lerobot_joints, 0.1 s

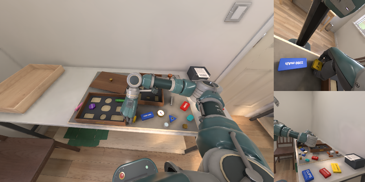R joints 68 42 -76 113 111 -89 -80, 350 -53 28, 0 0 -100, -86 51 0, 21, tips 15 22 124, 15 72 125, 6 44 75, -10 40 66, -21 39 60. Torso joints 577. Base. Head -14 49. Camera 129 -22 515, 64 -16 -76, -25 -97 0
{"j1.pos": 67.8, "j2.pos": 42.4, "j3.pos": -75.9, "j4.pos": 113.1, "j5.pos": 110.6, "j6.pos": -88.9, "j7.pos": -80.0, "grip.pos": 22, "thumb_x.pos": 15.0, "thumb_y.pos": 21.9, "thumb_z.pos": 124.2, "index_x.pos": 15.3, "index_y.pos": 72.1, "index_z.pos": 125.2, "middle_x.pos": 6.2, "middle_y.pos": 43.5, "middle_z.pos": 74.6, "ring_x.pos": -9.6, "ring_y.pos": 40.2, "ring_z.pos": 66.0, "little_x.pos": -21.5, "little_y.pos": 39.1, "little_z.pos": 60.1, "t1.pos": 576.6, "forward.pos": 0.0, "left.pos": 0.0, "turn_left.pos": 0.0, "pan.pos": -14.4, "tilt.pos": 48.9}

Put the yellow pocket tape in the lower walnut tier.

{"j1.pos": 67.8, "j2.pos": 42.4, "j3.pos": -75.9, "j4.pos": 113.1, "j5.pos": 110.6, "j6.pos": -88.9, "j7.pos": -80.0, "grip.pos": 6, "thumb_x.pos": 15.4, "thumb_y.pos": 27.4, "thumb_z.pos": 123.7, "index_x.pos": 15.8, "index_y.pos": 65.9, "index_z.pos": 124.6, "middle_x.pos": 6.2, "middle_y.pos": 43.5, "middle_z.pos": 73.1, "ring_x.pos": -9.6, "ring_y.pos": 40.2, "ring_z.pos": 64.4, "little_x.pos": -21.0, "little_y.pos": 39.2, "little_z.pos": 58.2, "t1.pos": 576.7, "forward.pos": 0.1, "left.pos": 0.0, "turn_left.pos": 0.0, "pan.pos": -14.3, "tilt.pos": 48.9}
